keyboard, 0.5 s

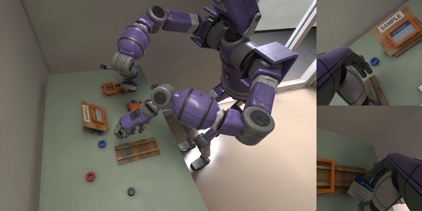R -84 619 711, 0 100 0, 21 0 98, 43, tips 15 18 124, 24 75 126, 6 75 125, -10 40 63. L -44 617 430, 0 100 0, 95 0 30, 60, tips 15 -9 124, 24 -84 125, 6 -84 125, -10 -40 66. Camera 690, 7 72 69, 99 -10 0

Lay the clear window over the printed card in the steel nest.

R> d23 s52 q49 x15 L> a4 f14 s64 e1
